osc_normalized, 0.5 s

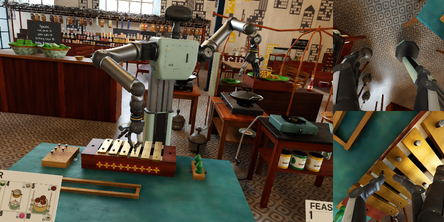R 467 -398 947, -5 -2 -100, -94 -35 5, 16, tips 0 -17 143, 23 102 130, 0 17 146, -23 98 133. L 313 463 1306, 0 0 -100, 0 -100 0, 126, tips 0 76 145, 23 -74 147, 0 -74 147, -23 -74 147. Base. Camera 1542 -759 1517, -85 43 -31, 42 90 9

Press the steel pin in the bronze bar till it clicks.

[0.001, 0.006, -0.106, 0.000, 0.000, 0.000, 0.65, 0.000, -0.018, 0.009, 0.000, 0.000, 0.000, 0.000, 0.000, 0.000, 0.000, -0.002, 0.007, 0.002, 0.005, -0.002, 0.000, 0.000, 0.000, -1.00, 0.000, 0.000, 0.000, 0.000, 0.000, 0.000, 0.000, 0.000, 0.000, 0.000, 0.000, 0.000, 0.000, 0.000, 0.000]
